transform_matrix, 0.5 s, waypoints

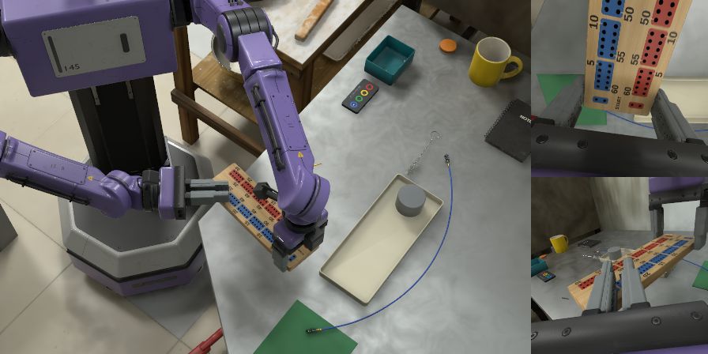R 510 192 162, 20 98 0, 98 -20 0, 12. L 654 307 139, 0 0 -100, -48 88 0, 80. Camera 1282 78 1485, -51 13 -85, 24 97 1
right matrix: -0.004 0.980 0.198 0.510 0.003 -0.198 0.980 0.192 1.000 0.004 -0.002 0.162; gripper: 0.012
left matrix: -0.879 -0.477 0.003 0.654 -0.477 0.879 -0.003 0.307 -0.001 -0.004 -1.000 0.139; gripper: 0.080

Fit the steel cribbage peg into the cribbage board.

right matrix: -0.005 0.980 0.199 0.497 0.002 -0.199 0.980 0.133 1.000 0.006 -0.001 0.189
left matrix: -0.842 -0.540 -0.003 0.646 -0.540 0.842 -0.010 0.309 0.008 -0.007 -1.000 0.137; gripper: 0.069
